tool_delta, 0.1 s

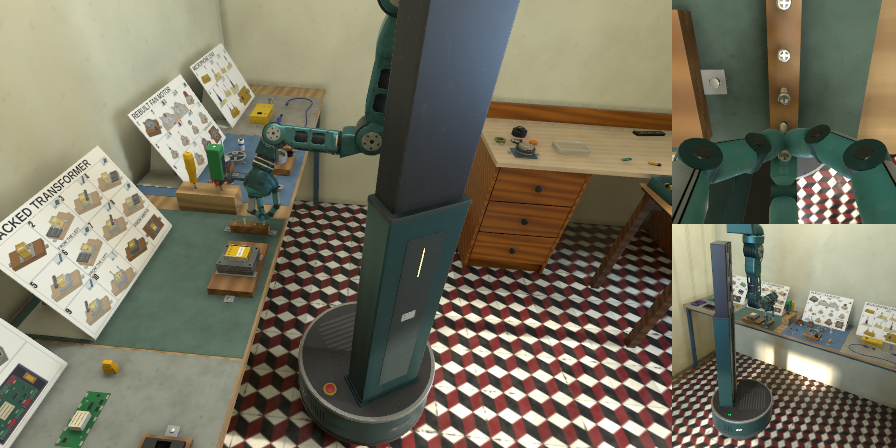R -187 703 941, 0 100 1, 57 0 82, 0, tips 0 -8 151, 7 4 151, -6 3 151. Base. Camera 1573, 3 61 79, 100 -4 0

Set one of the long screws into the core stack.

R497483475500500502500t500504498i494497497m505497497 B500500500
